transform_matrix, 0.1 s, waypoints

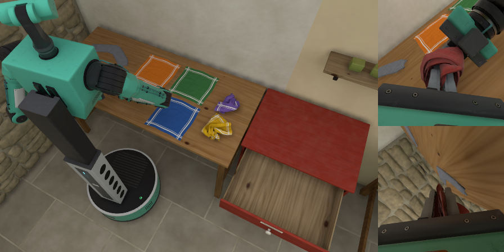R 442 117 888, 35 88 -32, -49 -12 -87, 17. L 402 116 918, 81 -46 -37, -59 -58 -57, 5. Base. Camera -537 -849 2385, 48 20 -85, 34 -94 -4
right matrix: 0.802 -0.486 0.349 0.442 -0.457 -0.123 0.881 0.117 -0.385 -0.866 -0.320 0.888; gripper: 0.017
left matrix: -0.051 -0.590 0.806 0.402 -0.672 -0.577 -0.465 0.116 0.739 -0.565 -0.367 0.918; gripper: 0.005
base: 0.000 0.000 0.000

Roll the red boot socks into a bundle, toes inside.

right matrix: 0.801 -0.485 0.351 0.440 -0.458 -0.120 0.881 0.117 -0.385 -0.866 -0.319 0.886; gripper: 0.013
left matrix: -0.055 -0.583 0.811 0.403 -0.669 -0.581 -0.463 0.116 0.741 -0.568 -0.358 0.916; gripper: 0.012
